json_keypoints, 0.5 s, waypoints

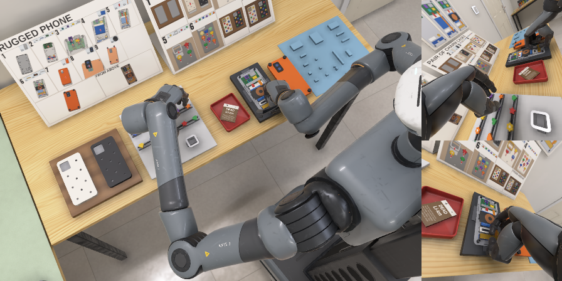R 428 -45 25, 4 2 -100, 85 -52 3, 0, tips 17 35 107, 24 53 109, 6 44 71, -13 41 63. L 560 211 104, 4 -18 -98, -49 86 -17, 21, tips 17 -28 123, 25 -66 125, 6 -65 125, -14 -66 121. Base. Camera 62 438 1147, 32 -21 -93, -61 -79 -3
{"right": {"points": [422.4, -47.5, 144.9, 419.2, -39.6, 24.8, 436.3, -50.0, 25.3], "thumb": [17.2, 34.7, 106.9], "index": [24.5, 53.1, 108.6], "middle": [5.6, 43.9, 70.9], "ring": [-13.2, 40.6, 63.5]}, "left": {"points": [555.7, 232.9, 221.9, 550.1, 228.8, 100.4, 569.8, 194.1, 107.5], "thumb": [17.0, -28.3, 123.2], "index": [25.2, -65.7, 124.7], "middle": [5.6, -65.1, 124.7], "ring": [-14.3, -66.1, 121.1]}, "base": [0.0, 0.0, 0.000]}

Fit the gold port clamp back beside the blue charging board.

{"right": {"points": [422.2, -47.7, 143.9, 412.8, -36.2, 23.6, 442.1, -54.0, 24.5], "thumb": [17.3, 25.1, 108.4], "index": [25.8, 68.0, 109.1], "middle": [5.6, 43.9, 73.6], "ring": [-13.2, 40.6, 65.5]}, "left": {"points": [555.8, 232.8, 221.6, 550.1, 228.7, 100.1, 569.9, 193.8, 107.2], "thumb": [16.9, -28.8, 123.3], "index": [24.9, -65.9, 124.8], "middle": [5.6, -65.0, 124.5], "ring": [-14.6, -66.1, 121.2]}}
